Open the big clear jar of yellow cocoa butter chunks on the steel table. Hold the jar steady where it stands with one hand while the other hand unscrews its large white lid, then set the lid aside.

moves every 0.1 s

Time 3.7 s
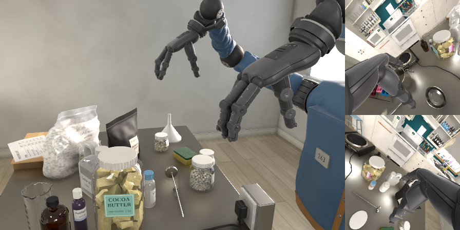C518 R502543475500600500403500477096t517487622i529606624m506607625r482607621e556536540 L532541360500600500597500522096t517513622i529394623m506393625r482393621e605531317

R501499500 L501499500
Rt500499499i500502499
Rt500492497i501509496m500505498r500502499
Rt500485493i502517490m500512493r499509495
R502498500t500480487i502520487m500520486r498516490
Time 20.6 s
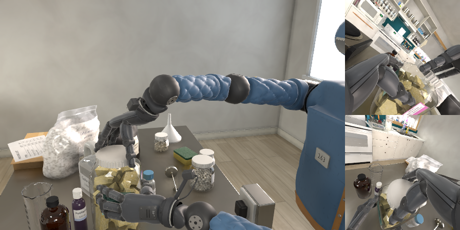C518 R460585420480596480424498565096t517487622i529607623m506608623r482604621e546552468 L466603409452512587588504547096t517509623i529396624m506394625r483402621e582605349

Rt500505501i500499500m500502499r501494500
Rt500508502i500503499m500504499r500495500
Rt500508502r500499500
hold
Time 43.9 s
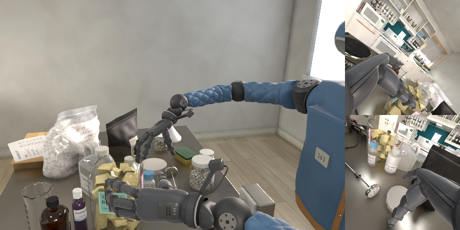C518 R485622499502596471413487452096t517482619i530610621m506621616r480623610e572578563 L478586388452512587588504547096t517513622i529394624m506393624r482393621e592596326

R511457502m500497502r500502499e505484506
R513455502m500496503r500499501
R514456502t500501500m500496503r500496503
R513463502t500501500m500496503r500496503
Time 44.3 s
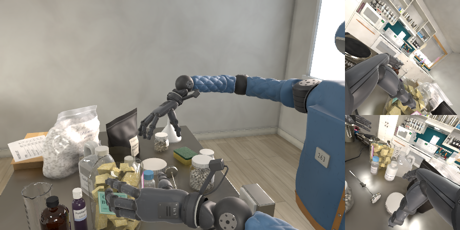C518 R490603500502596471413487453096t517482619i530611621m506616619r480622611e575571566 L478586387452512587588504547096t517513622i529394624m506393624r482393621e592596326

R510470502m500496503r500495503
R507478501m500496502r500496503
R505486500r500496503
R504493499r500496503
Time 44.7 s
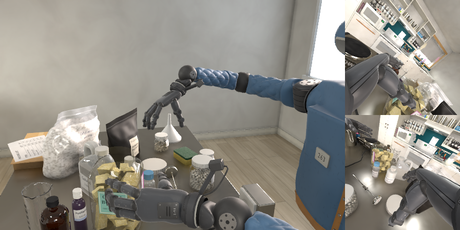C518 R492596501502596471413487452096t517482619i530611621m506612622r481617615e576569567 L478586388452512587588504547096t517513622i529394624m506393624r482393621e592596326

R502497499r500495503
Rr500496503
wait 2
Rr500499500
hold
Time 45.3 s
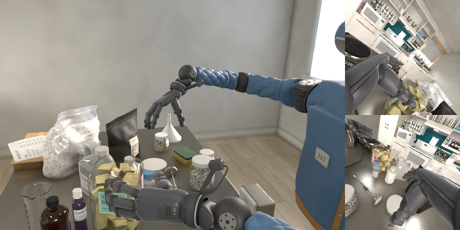C518 R492596500502596471413487452096t517482619i530611621m506612622r481612618e576569567 L478586388452512587588504547096t517513622i529394624m506393624r482393621e592596326

R501498498
hold
hold
hold
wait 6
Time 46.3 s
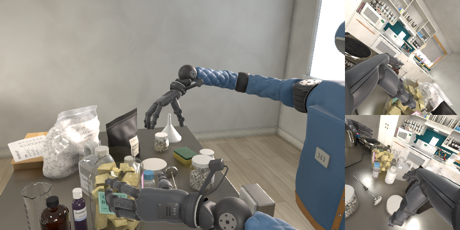C518 R492596500502596471413487452096t517482619i530611621m506612622r482612618e576569567 L478586388452512587588504547096t517513622i529394624m506393624r482393621e592596326

hold
hold
hold
hold
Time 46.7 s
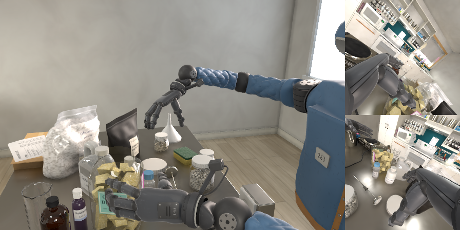C518 R492596500502596471413487452096t517482619i530611621m506612622r482612618e576569567 L478586388452512587588504547096t517513622i529394624m506393624r482393621e592596326

hold
hold
hold
hold
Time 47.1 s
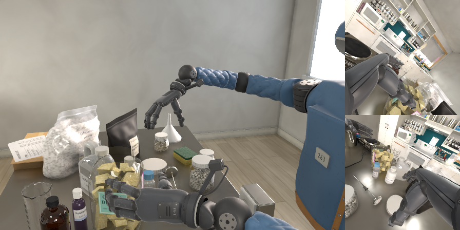C518 R492596500502596471413487452096t517482619i530611621m506612622r482612618e576569567 L478586388452512587588504547096t517513622i529394624m506393624r482393621e592596326

done
